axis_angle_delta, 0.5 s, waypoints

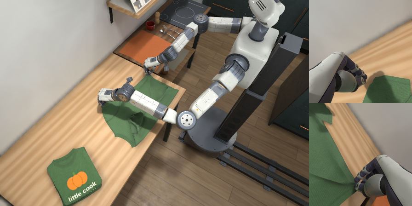R 545 247 852, 14 1 -99, 86 50 12, 0, tips 15 39 125, 21 53 126, 2 48 125, -13 47 122, -28 49 109. L 613 596 898, 21 1 -98, -96 -21 -21, 0, tips 15 -46 124, 22 -52 126, 5 -46 125, -13 -48 121, -28 -50 109. Base. Camera 71 1080 1917, 24 -51 -83, -85 -52 7

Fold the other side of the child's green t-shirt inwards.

right position: -0.3 0.0 0.4; rotation: 0.20 -0.98 0.08 0.7; thumb: 0.4 3.3 -1.6; index: -0.1 -1.8 -0.8; middle: 0.3 -0.9 -0.5; little: 0.0 0.0 0.0
left position: -0.8 -0.1 1.1; rotation: -0.07 -1.00 0.00 1.1; thumb: 0.0 0.0 0.0; index: -0.1 0.2 -0.1; middle: -0.1 -0.4 0.1; ring: 0.0 -0.3 0.0; little: 0.0 -0.3 0.0
base: 0.0 0.0 0.0
